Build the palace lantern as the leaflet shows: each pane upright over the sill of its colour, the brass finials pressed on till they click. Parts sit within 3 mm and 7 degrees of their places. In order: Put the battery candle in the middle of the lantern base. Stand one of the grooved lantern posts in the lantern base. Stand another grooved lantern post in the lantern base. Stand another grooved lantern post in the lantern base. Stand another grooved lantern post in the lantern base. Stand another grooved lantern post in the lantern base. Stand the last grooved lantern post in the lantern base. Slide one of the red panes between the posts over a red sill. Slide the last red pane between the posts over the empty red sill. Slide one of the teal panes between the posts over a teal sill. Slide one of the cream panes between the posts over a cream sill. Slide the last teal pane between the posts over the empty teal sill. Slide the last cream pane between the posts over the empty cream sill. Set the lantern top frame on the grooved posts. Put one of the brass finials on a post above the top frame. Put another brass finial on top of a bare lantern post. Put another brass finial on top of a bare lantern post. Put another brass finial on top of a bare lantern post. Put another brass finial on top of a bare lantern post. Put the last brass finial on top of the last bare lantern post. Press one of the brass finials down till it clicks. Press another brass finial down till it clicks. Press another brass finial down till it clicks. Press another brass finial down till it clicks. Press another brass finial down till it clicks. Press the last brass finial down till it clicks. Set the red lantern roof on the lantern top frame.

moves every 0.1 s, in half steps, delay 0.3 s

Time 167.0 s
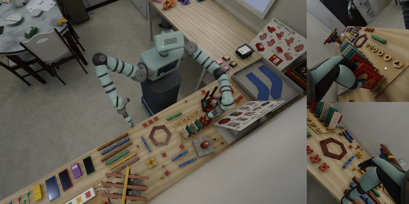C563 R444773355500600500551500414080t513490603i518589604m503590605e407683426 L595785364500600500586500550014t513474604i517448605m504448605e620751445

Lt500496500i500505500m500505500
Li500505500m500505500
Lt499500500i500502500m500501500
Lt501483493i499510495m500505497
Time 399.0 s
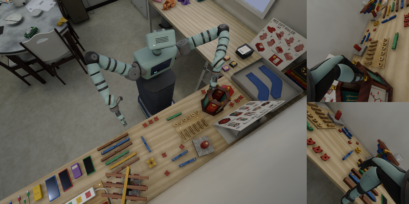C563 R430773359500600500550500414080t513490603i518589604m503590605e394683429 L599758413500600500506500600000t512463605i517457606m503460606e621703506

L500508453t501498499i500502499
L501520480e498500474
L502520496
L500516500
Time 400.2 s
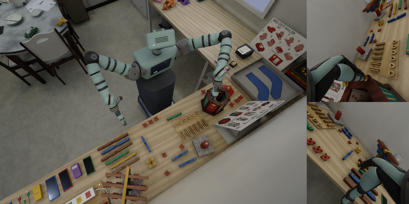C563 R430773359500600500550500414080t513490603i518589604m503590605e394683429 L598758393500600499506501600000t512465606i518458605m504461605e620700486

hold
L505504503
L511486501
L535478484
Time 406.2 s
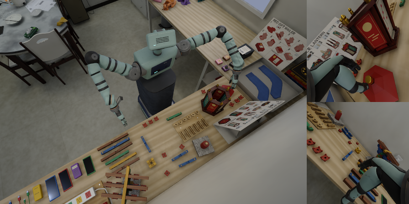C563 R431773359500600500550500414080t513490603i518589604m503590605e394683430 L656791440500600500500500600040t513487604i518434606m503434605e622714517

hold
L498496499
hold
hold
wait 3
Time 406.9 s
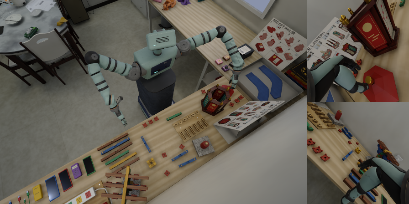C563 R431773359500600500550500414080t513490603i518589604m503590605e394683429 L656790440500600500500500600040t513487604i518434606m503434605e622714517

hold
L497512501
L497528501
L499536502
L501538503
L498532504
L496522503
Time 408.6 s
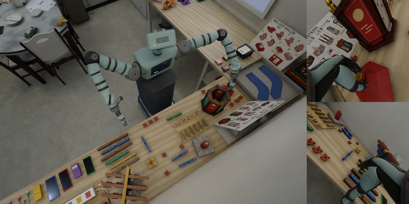C563 R431773359500600500550500414080t513490603i518589604m503590605e394683430 L656802440500600500500500600031t513482604i518438606m503439605e624718514

Lt500496500i500506500m500505500
Lt500501500i500501500m500505500
Lt500499500i500503499m500501500
Lt501491498i500507498m500501499
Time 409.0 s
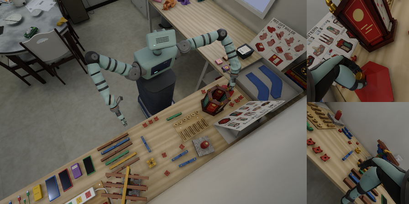C563 R431773359500600500550500414080t513490603i518589604m503590605e394683430 L656802440500600500500500600021t513478605i518445606m503445605e624718514

Lt501483495i500511496m500503498
Li499510497
Li499510497m500504499
Li499511497
Lm501505498
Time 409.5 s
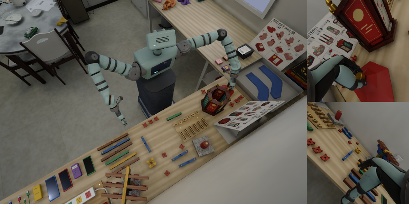C563 R431773359500600500550500414080t513490603i518589604m503590605e394683429 L656802440500600500500500600017t513477604i518448605m503447605e624718514

Lt502485496
L497492501t502484495
L495470497500502500500t502483495i499512496
L492444494500504500500
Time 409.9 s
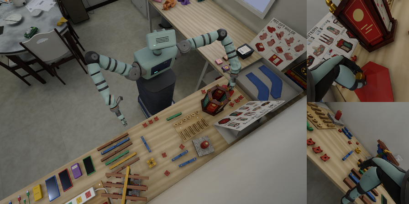C563 R431773359500600500550500414080t513490603i518589604m503590605e394683430 L656802440500600500500500600017t513477604i518448606m503447605e624718514

L487416491500508500500m500505498
L485396490500510500500t502481494i499513495m500506498
L484390487500510500500t502480494
L484390487500508500500
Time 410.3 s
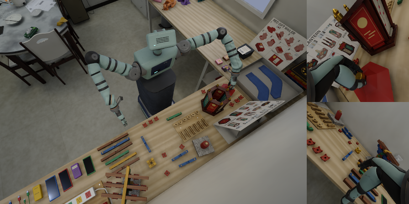C563 R431773359500600500550500414080t513490603i518589604m503590605e394683430 L655794439500600500502500600017t513477604i518448606m504447605e623716515

L484390487500510500500
L484390487500510500500
L484390487500510500500
L482394486500510500500
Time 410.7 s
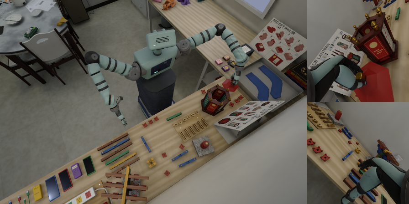C563 R431773359500600500550500414080t513490603i518589604m503590605e394683430 L652770436500600500509500600016t513477605i518448606m503447605e620711520

L473402477499510502500
L461416467500510500500
L442446450500510500500e505482464
L429474437500510500500
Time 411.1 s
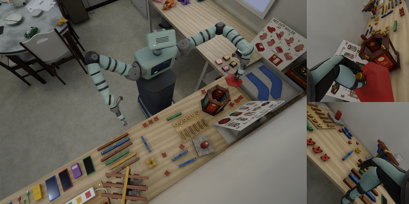C563 R431773359500600500550500414080t513490603i518589604m503590605e394683429 L648747433500600500517500598016t513476605i518448606m503447605e620709520

L421492430500510500500
L419504430499510502500
L421514430499510502500
L429522437500508500500
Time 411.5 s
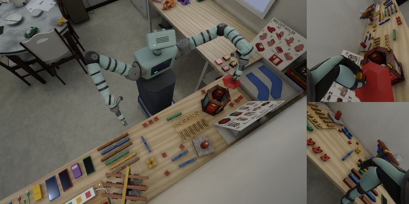C563 R431773359500600500550500414080t513490603i518589604m503590605e394683429 L635737421500600500525500597016t513476605i518448606m503447605e621705512

L447530455498508499500e503498459
L469536477497506501500e503504477
L486522493e502504487
hold
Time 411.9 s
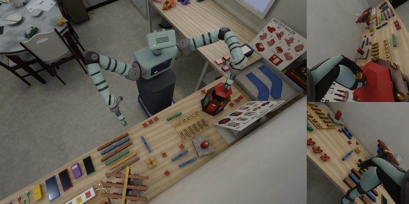C563 R430773359500600500550500414080t513490603i518589604m503590605e394683430 L619742405500600501532499595016t513476605i518448606m503447605e622704500

hold
L499498502
L499498502
hold
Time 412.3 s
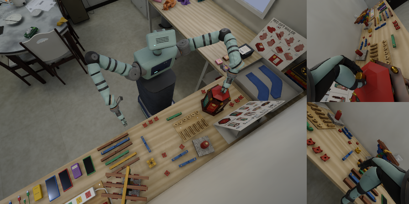C563 R431773359500600500550500414080t513490603i518589604m503590605e394683430 L616746403500600500533500594016t513476605i518448606m503447605e623704497

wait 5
L501496503
hold
Lt503481493m501506497
hold
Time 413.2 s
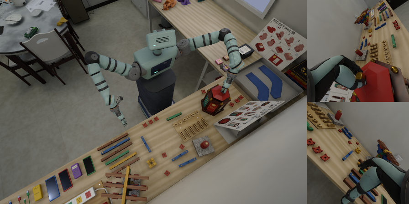C563 R431773359500600500550500414080t513490603i518589604m503590605e394683430 L616746403500600500533500594016t513476605i518448606m503447605e623704497

hold
L498498504
L498502504497500501500
L500506504
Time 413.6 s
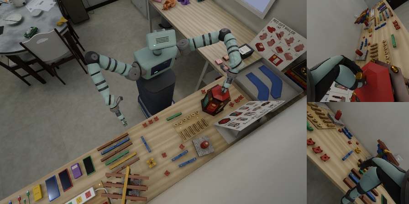C563 R431773359500600500550500414080t513490603i518589604m503590605e394683430 L616746403500600500533500594016t513476604i518448606m504447605e623704497

L500508504499502502500
L499508502
L499506502
L499506502
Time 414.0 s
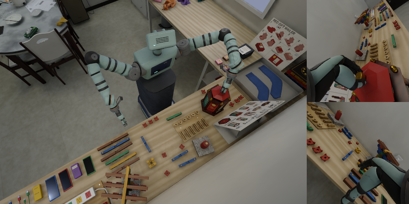C563 R430773359500600500550500414080t513490603i518589604m503590605e394683430 L616748404499600499533501594016t514476604i518448606m504447605e623705498

L499506502
L499508502
L499508502
L498506504
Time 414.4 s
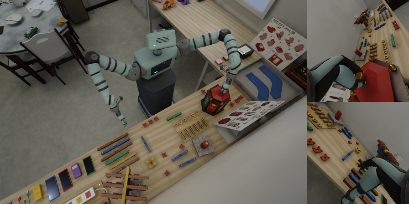C563 R431773359500600500550500414080t513490603i518589604m503590605e394683430 L616750404499600499534501594016t514476604i518448606m504447605e623706498

L498506504
L499506502
L497508501
L499506502
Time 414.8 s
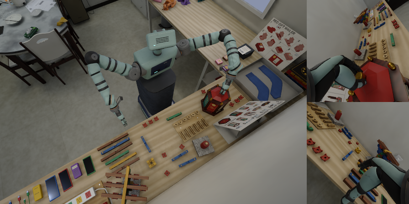C563 R431773359500600500550500414080t513490603i518589604m503590605e394683430 L616753404499600499534502594016t514476604i518448606m504447605e623707498

hold
hold
hold
hold
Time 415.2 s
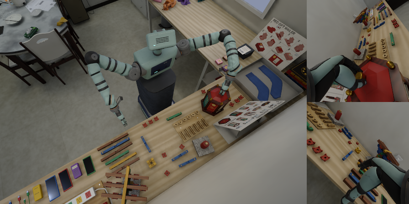C563 R431773359500600500550500414080t513490603i518589604m503590605e394683430 L616755404499600499534502594016t514477604i518448606m504447605e624707498

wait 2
Lt501490498i499507498m500503499
Lt500499500i500501500m500501500
Lt500501500i500499500m500499500
Lt500501500i500498500m500498500
Lt500501500i500498500m500497500
Lt500502500i500497500m500497500
Lt500507500i500491500m500493500
Lt500506500i500492499
Lt500503500i499495499m500495500
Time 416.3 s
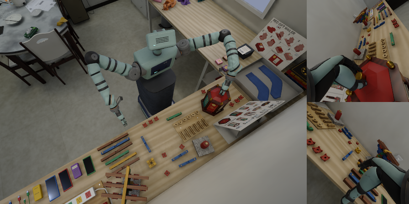C563 R430773359500600500550500414080t513490603i518589604m503590605e394683430 L616755404499600499534502594021t513479605i518445606m504445605e624707498

hold
hold
Lt499500500
hold
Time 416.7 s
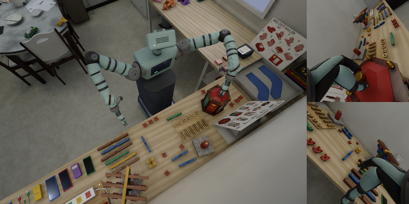C563 R430773359500600500550500414080t513490603i518589604m503590605e394683430 L616755404499600499534502594034t513484605i518437605m504438605e624707498

hold
L498476504t500505500i500495500m500495500
L499450502t500511500i500489500m500489500
L497424501t500512500i500488500m500488500
L497408501
L499420502e490474493
L499442502
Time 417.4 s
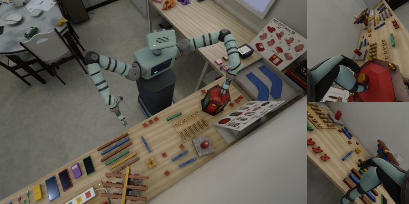C563 R431773359500600500550500414080t513490603i518589604m503590605e394683430 L616750404499600499534502594044t512489605i518432605m504433605e623706498

L499468502
hold
hold
hold
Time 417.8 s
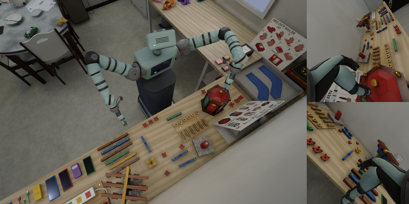C563 R430773359500600500550500414080t513490603i518589604m503590605e394683430 L616733404499600499534502594060t512497605i518425605m504425605e621701497

hold
hold
hold
L499496502
